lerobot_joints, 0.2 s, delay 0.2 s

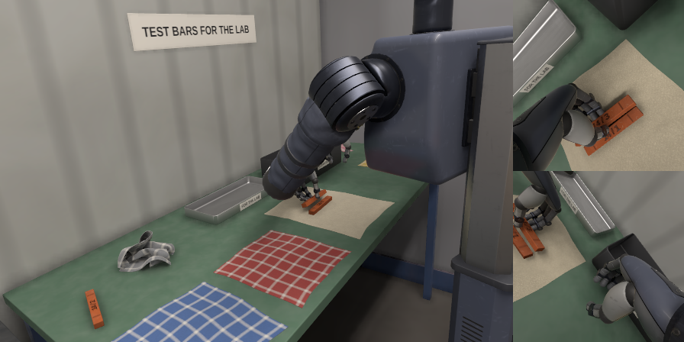R joints 34 47 -32 91 69 -65 -23, 572 -279 102, 0 0 -100, 73 68 0, 36, tips 15 21 124, 21 72 126, 4 72 126, -12 73 122, -28 75 109. L joints 45 -1 -59 76 26 -95 70, 497 -75 35, -40 -12 -91, -89 -19 42, 15, tips 15 -31 125, 21 -61 125, 4 -60 125, -12 -59 121, -28 -58 109. Torso joints 760. Base. Camera -385 728 530, 79 -52 -31, -57 -82 -9
{"right_j1.pos": 34.1, "right_j2.pos": 47.1, "right_j3.pos": -31.7, "right_j4.pos": 90.7, "right_j5.pos": 69.1, "right_j6.pos": -65.2, "right_j7.pos": -22.8, "right_grip.pos": 38, "right_thumb_x.pos": 14.9, "right_thumb_y.pos": 21.1, "right_thumb_z.pos": 124.0, "right_index_x.pos": 21.2, "right_index_y.pos": 71.9, "right_index_z.pos": 125.6, "right_middle_x.pos": 4.0, "right_middle_y.pos": 72.4, "right_middle_z.pos": 125.8, "right_ring_x.pos": -12.5, "right_ring_y.pos": 72.7, "right_ring_z.pos": 122.1, "right_little_x.pos": -27.7, "right_little_y.pos": 75.2, "right_little_z.pos": 109.3, "left_j1.pos": 44.6, "left_j2.pos": -1.2, "left_j3.pos": -59.3, "left_j4.pos": 76.0, "left_j5.pos": 26.5, "left_j6.pos": -95.0, "left_j7.pos": 70.4, "left_grip.pos": 15, "left_thumb_x.pos": 15.5, "left_thumb_y.pos": -30.8, "left_thumb_z.pos": 124.8, "left_index_x.pos": 20.9, "left_index_y.pos": -61.3, "left_index_z.pos": 125.1, "left_middle_x.pos": 3.9, "left_middle_y.pos": -60.1, "left_middle_z.pos": 125.4, "left_ring_x.pos": -12.4, "left_ring_y.pos": -58.8, "left_ring_z.pos": 121.3, "left_little_x.pos": -27.7, "left_little_y.pos": -57.7, "left_little_z.pos": 109.1, "t1.pos": 759.9, "forward.pos": 0.0, "left.pos": 0.0, "turn_left.pos": 0.0}

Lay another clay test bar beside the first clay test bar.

{"right_j1.pos": 34.1, "right_j2.pos": 47.1, "right_j3.pos": -31.7, "right_j4.pos": 90.7, "right_j5.pos": 69.1, "right_j6.pos": -65.2, "right_j7.pos": -22.8, "right_grip.pos": 38, "right_thumb_x.pos": 14.8, "right_thumb_y.pos": 21.1, "right_thumb_z.pos": 123.9, "right_index_x.pos": 21.2, "right_index_y.pos": 72.0, "right_index_z.pos": 125.6, "right_middle_x.pos": 4.0, "right_middle_y.pos": 72.4, "right_middle_z.pos": 125.8, "right_ring_x.pos": -12.5, "right_ring_y.pos": 72.7, "right_ring_z.pos": 122.0, "right_little_x.pos": -27.6, "right_little_y.pos": 75.3, "right_little_z.pos": 109.3, "left_j1.pos": 44.5, "left_j2.pos": -0.9, "left_j3.pos": -60.8, "left_j4.pos": 74.8, "left_j5.pos": 26.7, "left_j6.pos": -93.6, "left_j7.pos": 74.2, "left_grip.pos": 0, "left_thumb_x.pos": 14.5, "left_thumb_y.pos": -39.8, "left_thumb_z.pos": 122.3, "left_index_x.pos": 20.9, "left_index_y.pos": -57.3, "left_index_z.pos": 123.6, "left_middle_x.pos": 3.9, "left_middle_y.pos": -56.6, "left_middle_z.pos": 123.9, "left_ring_x.pos": -12.2, "left_ring_y.pos": -56.8, "left_ring_z.pos": 120.8, "left_little_x.pos": -27.7, "left_little_y.pos": -58.4, "left_little_z.pos": 109.1, "t1.pos": 760.1, "forward.pos": 0.0, "left.pos": 0.0, "turn_left.pos": 0.0}
